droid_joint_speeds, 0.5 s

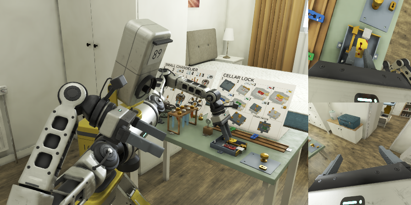R joints 48 88 39 139 -70 100 33, 252 -294 371, 90 13 -42, 24 -95 22, 110. L joints 46 107 -53 121 -83 52 1, 373 419 58, 44 -13 -89, -29 -96 0, 23. Torso joints 233. Base. Camera 409 -784 652, -31 89 -34, 95 33 0

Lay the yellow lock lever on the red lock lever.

[0.00, 0.00, 0.00, 0.00, 0.00, 0.00, 0.00, 0.00, -0.02, -0.06, -0.03, -0.01, 0.01, -0.03, -0.15, 0.86, 0.000, 0.000, 0.000, 0.000]
